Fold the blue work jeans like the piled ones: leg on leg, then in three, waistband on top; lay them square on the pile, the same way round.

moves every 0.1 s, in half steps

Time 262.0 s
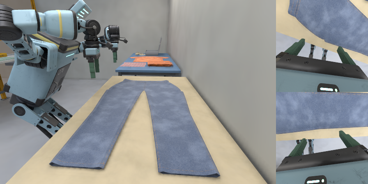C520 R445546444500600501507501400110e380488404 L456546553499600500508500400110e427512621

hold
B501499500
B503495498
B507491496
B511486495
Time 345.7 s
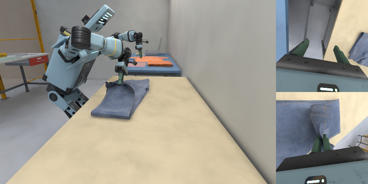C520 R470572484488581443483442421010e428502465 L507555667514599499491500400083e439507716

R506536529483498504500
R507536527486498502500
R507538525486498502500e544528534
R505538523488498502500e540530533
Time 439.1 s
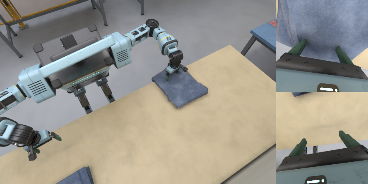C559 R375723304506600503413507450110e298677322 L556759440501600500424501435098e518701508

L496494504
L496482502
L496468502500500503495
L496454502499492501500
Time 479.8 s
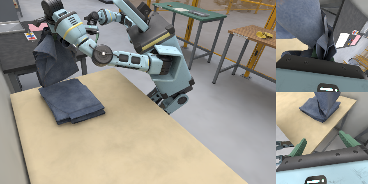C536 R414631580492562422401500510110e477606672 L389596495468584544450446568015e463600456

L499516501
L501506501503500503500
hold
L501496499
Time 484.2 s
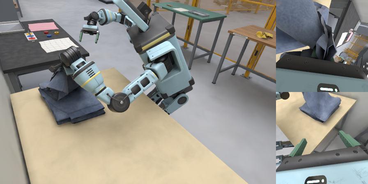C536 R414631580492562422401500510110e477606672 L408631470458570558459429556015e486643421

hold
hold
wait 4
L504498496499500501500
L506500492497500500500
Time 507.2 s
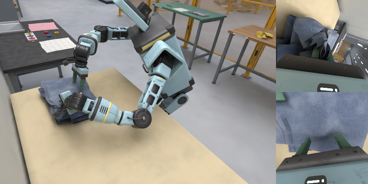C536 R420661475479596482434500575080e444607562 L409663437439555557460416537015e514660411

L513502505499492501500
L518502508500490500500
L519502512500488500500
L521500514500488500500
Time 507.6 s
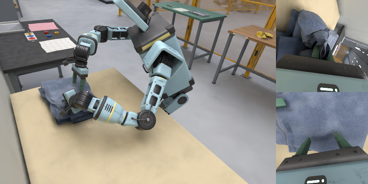C536 R420661475479596482434500575080e444607562 L412663438435554553458416535015e520661410

L519500515500488500500
L518502514501490499500
L514502512501492499500
L509500510500494500500
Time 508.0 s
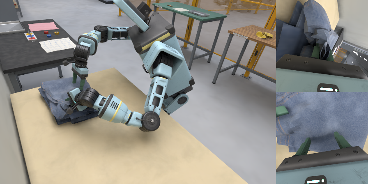C536 R420661475479596482434500575080e444607562 L416663441431555547455416531015e525661409

L507500507500496500500
hold
hold
hold
hold
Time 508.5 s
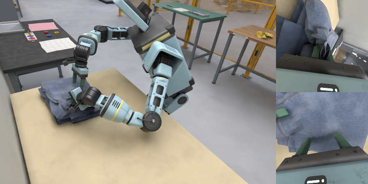C536 R420661475479596482434500575080e444607562 L417663442429555545454416530015e526661409

R492500515500506500520
R484502530500512500500
R483508535500512500500
R489514526500510500500
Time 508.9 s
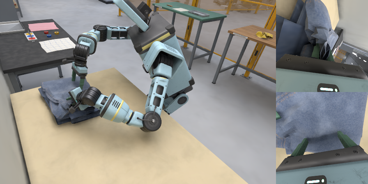C536 R417662481478596483439500580100e442607566 L417663442429555545454416530015e526661409

R492520515
R497526506
R499526501
R500522500
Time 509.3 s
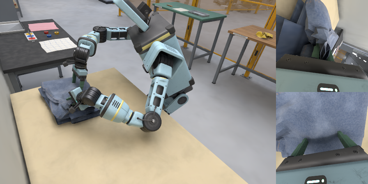C536 R416667482478596484441500580100e441610568 L417663442429555545454416530015e526661409

R500518500
R500514500
R500510500
hold
hold
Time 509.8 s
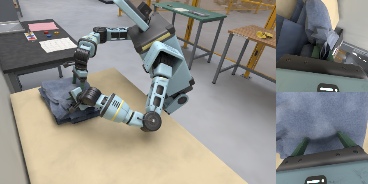C536 R416669482477596484441499581100e441611567 L417663442430555545454416530015e526662409

hold
R499506501499498499500 L497502500
R497506506499496499500 L496502501
R495508507500494497500 L494500500500502500500
R494508508500494497500 L493500498
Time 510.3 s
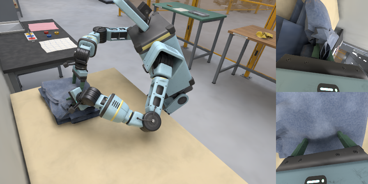C536 R416669483477596484439499579099e440611568 L417663442430555546455416530015e526662409

R492506510499494499500 L492502500501502499500
R492506510499494499500 L492502500500504500500
R492506512499494499500 L492500500500504500500
R492506512499492499500 L493500501
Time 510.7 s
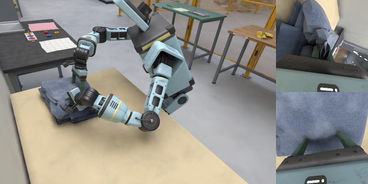C536 R416669484478596482436500577099e439612571 L416663442431555547455416531015e524661409

R491506511500492500500 L491500502500502500500
R491506511501494499500 L492502500500504500500
R491506511501494499500 L492502500
R491504511500494500500 L492502500500502500500
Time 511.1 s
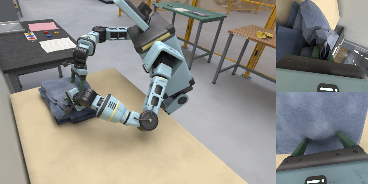C536 R414669486480596482432500573099e439612573 L414663442432555549456416532015e522661410

R491504508500494500500 L492500500500502500500
R493504507
R494504505500498500500
L497500500
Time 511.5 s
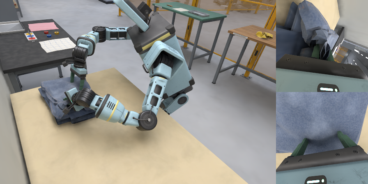C536 R414669487480596481430500571100e438612574 L413663441433555550456416533015e521661410

hold
hold
hold
R497506503 L499498501501500501514
R497508503 L497494503501500501525
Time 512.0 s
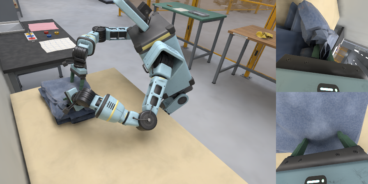C536 R413669487480596481430500571100e438612574 L413663441433555550456416533015e521661410

Re500496503 L494492503500500500500
L493490504500500500515
L490490504500500500500
L489492502
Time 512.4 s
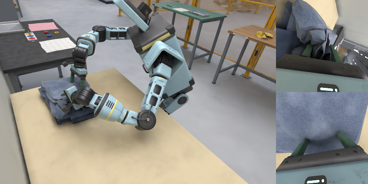C536 R414669487480596481429499571099e438612574 L412660442433554550456416532050e519661410

L489496499
L489498494
L485500489
L481502488
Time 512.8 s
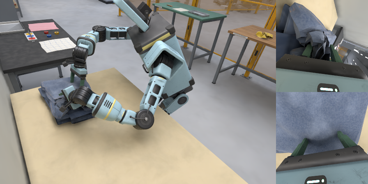C536 R414669487480596481429499571099e438611574 L409660441433554550456416532050e517660410

L478502485
L477502483
L477502480
L476502479
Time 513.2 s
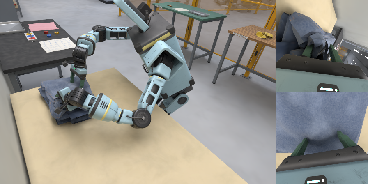C536 R413669487480596481430499571099e438612574 L405660438433554551456416532050e513659412

L476502479
L476502479
L477502478
L477502478
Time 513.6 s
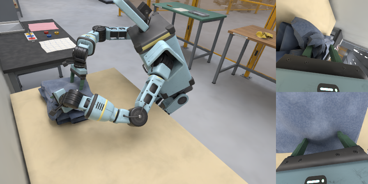C536 R413669487480596481429499571099e438612574 L400660435433554551456416532050e508658413

L476504476
L476502476
L477502475
L477502475
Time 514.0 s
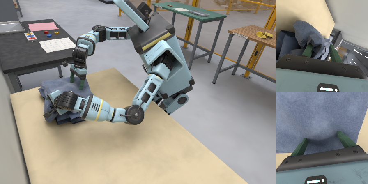C536 R413669487479596481429499571099e438612574 L396660432433554551456416532050e504656414

L477502475
L477502475
L477502475
L476502476
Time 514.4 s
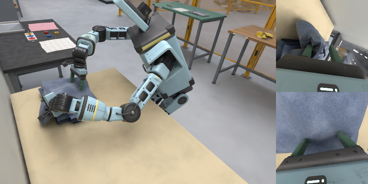C536 R413669487480596481429499571100e438612574 L391661427433554551456416532050e499653416

L476500476
L478500476
L478500476
L480500478
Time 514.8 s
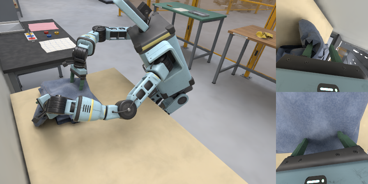C536 R413669487480596481429499571100e438612574 L387661423433554551456416532050e494650417

L487500482
hold
hold
hold
L499500496497500500500
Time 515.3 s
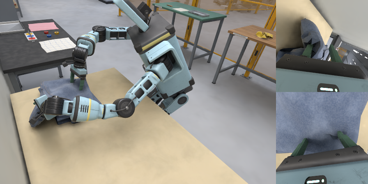C536 R413670487480596481429499571100e438612574 L385661422433554551456416532050e492649418

hold
R500496500
R500482500 L499500493499498501500
R500468500
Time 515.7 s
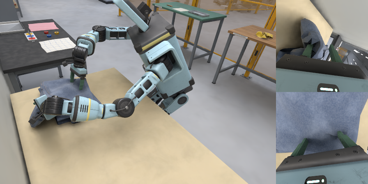C536 R413669488480596481429499571100e438611574 L385661422433555551456416533050e492648418

R500458500
R501450499
R503444497
R504440496500498500504
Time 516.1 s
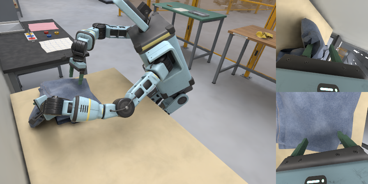C536 R413657487480596481430500571100e439606574 L385661421433555551456416532050e492648418

R504438496499498501500e504464499
R506436495e508458500
R507434493499498501500
R509434492499498501504
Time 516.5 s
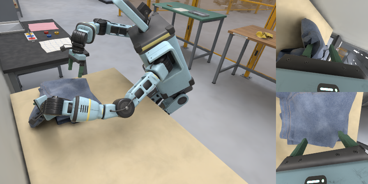C536 R414646487480596480429500570104e440598574 L385661421433555551456416532050e492649418

R510436491
R513440491499498501500
R510444491
R509450492
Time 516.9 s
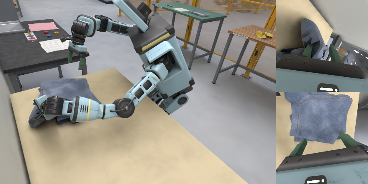C536 R417630485479595478428500569108e442592572 L385661421433555550456416532050e492649418

R509458492
R507468493
R503484497
R501496499499500501500
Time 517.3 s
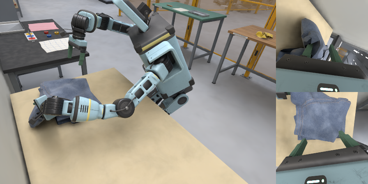C536 R418623483479595478428500569108e444589570 L385661421433555550456416532050e492649418

hold
hold
R495504510497504494500 L503504497499500501485
R492508521495510491496 L506508495499498501472
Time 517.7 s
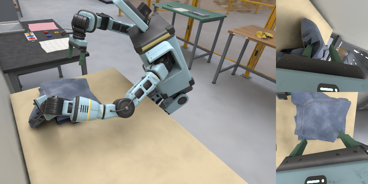C536 R418624484480595477429501570108e444589571 L385661421433554551456416533049e492649418

R489512529492514488500e484508539 L505510493500498500500
R490514531491516487495 L505510493500500500465
R490516533489520485500 L506512495
R490518533488520484494 L507514493
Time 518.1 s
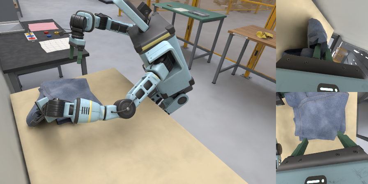C536 R416627491485595473438513578099e440592580 L386664420433554551456416533010e494650418

R488520535488520484500
R488524535487522482495
R488524535487524482500
R490526533485524481494
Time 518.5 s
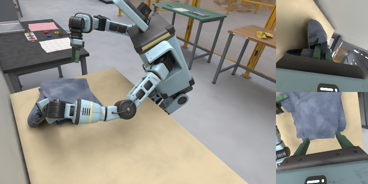C536 R413631498492593465455528585088e436598591 L387665420433554550456416533010e494650417

R490530531485524481500
R490532528485526481494
R492532524484526479500e495530545
R492534521484526479494
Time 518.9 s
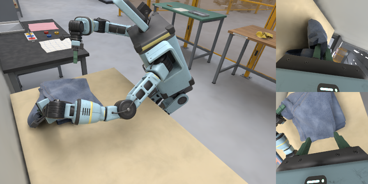C536 R411638504498590456477543587076e435606601 L387665420433554550456416533010e494650417

R494534517485526478500
R494536511485524481497
R494536505486512488500
R496536504489498494500
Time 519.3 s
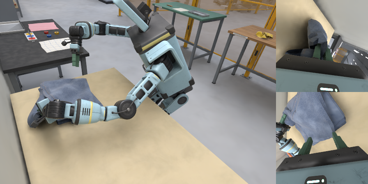C536 R410646507502584446496554584067e435614609 L387665420433554550456416533010e494650417

R497536503492492497500
R497538503492492500496
R499538501492492500500
R497538503492492500500
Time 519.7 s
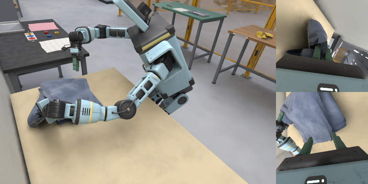C536 R410654508506581441492559580063e435621611 L387665420433554550456416533010e494650417

R496536501493492501500
R497534500494494500497e504520507
R500528500494494500500
R500524500496494498500
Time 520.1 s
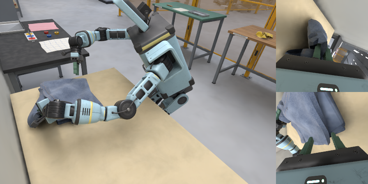C536 R409660508509578438489563577060e436626613 L387665420433554550456416533010e494650417

R500514500
R501506499
hold
hold
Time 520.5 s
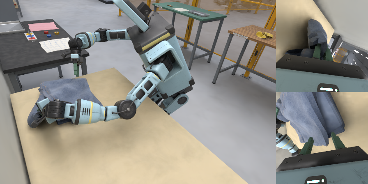C536 R409663508511577437487564576060e436628613 L387665420433554550456416533010e494650417

R500506497
R500512494
R501514489
R502510485
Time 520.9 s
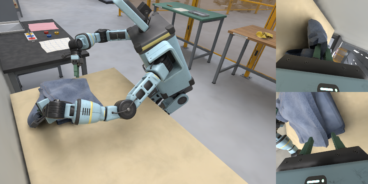C536 R409665507511577437488564576060e436629611 L387665420433554550456416533010e494650417

R504506480
R504502478
R504500475
R503500476499500501500
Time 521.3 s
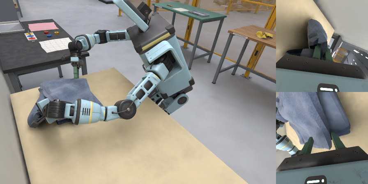C536 R410666502511577437488564576060e436629607 L387665420433554550456416533010e494650417

R504500478
R504500480
R502500485
R502500487
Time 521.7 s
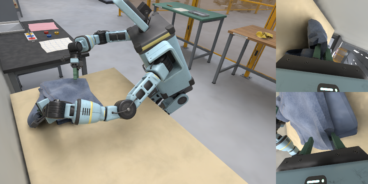C536 R411666498510577437487564576060e436630604 L387665420433554550456416533010e494650417

hold
hold
hold
R500504497508500500500
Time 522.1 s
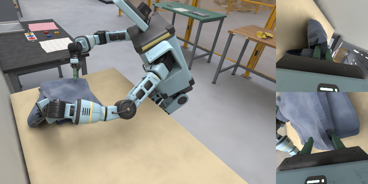C536 R411666497510577437487564576060e436630603 L387665420433554550456416533010e494650417

R499506496518500502500
R502508493527500506500
R500512494532500506497e497458452
R502512496532500506500
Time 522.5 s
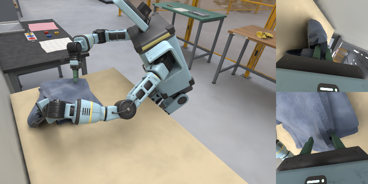C536 R411667496508586449486552584060e435623595 L387665420433554550456416533010e494650417

R500510497531500504500
R500510497531500504500
R499510499528500504496
R500510500524500505500
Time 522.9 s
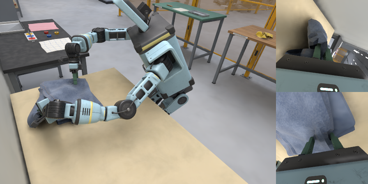C536 R411670496505596473484528595053e436617584 L387665420433554550456416533010e494650417

R500508500520500504497
R500506500513500502500
R500504500507500502492
hold
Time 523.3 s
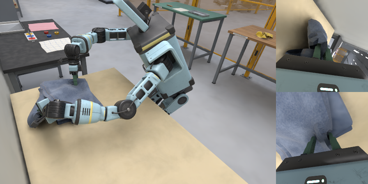C536 R411671496503598483484518597044e437616578 L387665420433554550456416533010e494650417

R500502500500500500492
hold
R500502503500500500490
R500502503500500500490
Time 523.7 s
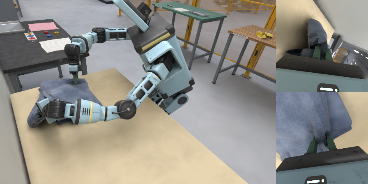C536 R411671497503599483484517597030e437616579 L387665420433554550456416533010e494650417

R499502501499500499491
R499502501
R498504504500500500492
hold
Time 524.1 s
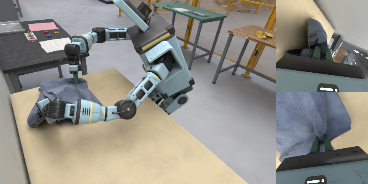C536 R411670497503598483484517597014e437616579 L387665420433554550456416533010e494650417

R498504504500500500493
R498504504500502500493
R497506503500502500495
R497506503501500499495
